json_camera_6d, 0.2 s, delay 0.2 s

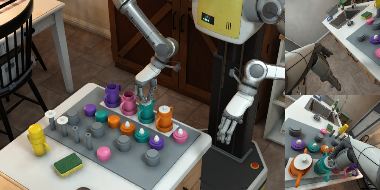R 16 13 1953, 3 78 63, -90 30 -33, 1, tips 17 41 134, 26 58 135, 6 59 135, -11 47 60. L 316 122 1713, 3 78 63, 63 -50 60, 104, tips 9 10 133, 25 -112 135, 7 -113 135, -11 -113 131. Base. Camera 1366, -3 -78 -63
{"right": {"position": [0.016, 0.013, 1.953], "rotation": [0.440, 0.556, -0.705, -0.898, 0.298, -0.325], "gripper": 0.001, "thumb": [0.017, 0.041, 0.134], "index": [0.026, 0.058, 0.135], "middle": [0.006, 0.059, 0.135], "ring": [-0.011, 0.047, 0.060]}, "left": {"position": [0.316, 0.122, 1.713], "rotation": [-0.780, -0.378, 0.499, 0.626, -0.503, 0.596], "gripper": 0.104, "thumb": [0.009, 0.010, 0.133], "index": [0.025, -0.112, 0.135], "middle": [0.007, -0.113, 0.135], "ring": [-0.011, -0.113, 0.131]}, "base": [0.000, 0.000, 0.000]}

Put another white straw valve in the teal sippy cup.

{"right": {"position": [0.016, 0.012, 1.952], "rotation": [0.440, 0.556, -0.705, -0.898, 0.298, -0.325], "gripper": 0.004, "thumb": [0.017, 0.039, 0.134], "index": [0.026, 0.060, 0.135], "middle": [0.006, 0.061, 0.136], "ring": [-0.011, 0.046, 0.060]}, "left": {"position": [0.316, 0.122, 1.713], "rotation": [-0.780, -0.378, 0.499, 0.626, -0.503, 0.596], "gripper": 0.104, "thumb": [0.009, 0.010, 0.133], "index": [0.025, -0.112, 0.135], "middle": [0.007, -0.113, 0.135], "ring": [-0.011, -0.113, 0.131]}, "base": [0.000, 0.000, 0.000]}
